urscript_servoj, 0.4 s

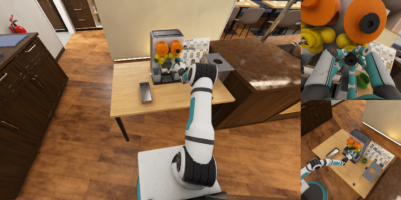R joints 19 57 81 -25 -51 138, 897 -198 235, 100 0 0, 0 -85 -53, 31, tips 0 -23 147, 22 -11 147, 16 17 147, -10 21 146, -23 -4 146. Torso joints 603. Base. Head -9 52. Camera 18 174 823, 61 -9 -78, -15 -99 0
servoj([0.3273, 0.9925, 1.4140, -0.4285, -0.8861, 2.4100])
rq_move(205)
set_thumb([0.000, -0.023, 0.147])
set_index([0.022, -0.011, 0.147])
set_middle([0.016, 0.017, 0.147])
set_ring([-0.010, 0.021, 0.146])
set_little([-0.023, -0.004, 0.146])
set_torso([0.603])
set_base([0.000, 0.000, 0.0000])
set_head([-0.1498, 0.8997])

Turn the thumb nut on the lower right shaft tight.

servoj([0.3278, 0.9918, 1.4144, -0.4287, -0.8853, 2.4171])
rq_move(174)
set_thumb([0.000, -0.034, 0.147])
set_index([0.032, -0.011, 0.147])
set_middle([0.020, 0.027, 0.147])
set_ring([-0.020, 0.029, 0.146])
set_little([-0.033, -0.011, 0.146])
set_base([0.000, 0.000, 0.0001])
